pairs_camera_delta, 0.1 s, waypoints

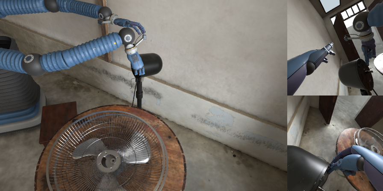R -26 -144 1180, 3 37 93, 40 85 -35, 0, tips 15 33 144, 19 52 140, 3 34 78, -9 32 67. L -87 -352 1254, 39 90 17, -82 26 52, 0, tips 62 -120 84, 33 -128 136, -18 -139 134, -20 -125 135. Camera 1616, 5 -68 -73

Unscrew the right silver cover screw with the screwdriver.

R: position x=+0 y=+0 z=+0 rotation rx=+0.1 ry=+0.3 rz=+0.5 grip=+2 thumb thumb_x=+0 thumb_y=-6 thumb_z=+0 index index_x=-3 index_y=+4 index_z=+3 middle middle_x=+1 middle_y=+0 middle_z=+3 ring ring_x=+1 ring_y=+0 ring_z=+2 | L: position x=+0 y=+0 z=-1 rotation rx=+0.2 ry=-0.1 rz=+0.2 grip=+1 thumb thumb_x=+0 thumb_y=-1 thumb_z=+0 index index_x=+0 index_y=+0 index_z=+0 middle middle_x=-2 middle_y=+3 middle_z=+1 ring ring_x=+2 ring_y=-2 ring_z=-1
